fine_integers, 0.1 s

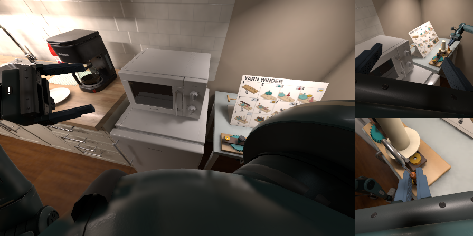R 81 -613 902, 68 29 -67, 35 -94 -6, 10. L 413 52 1260, -2 -100 -7, -92 4 -38, 110. Base. Head -28 49. Camera 99 -35 1421, 59 -31 -75, -46 -89 0
8118,-61325,90229,-26707,-4449,-11672,996,41289,5174,125952,10225,-15557,14331,11000,0,0,0,-4804,8490

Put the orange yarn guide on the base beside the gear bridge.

7896,-61313,89835,-26802,-4422,-11628,33,41300,5105,125976,10231,-15564,14330,11000,-9,-6,-2,-4803,8486
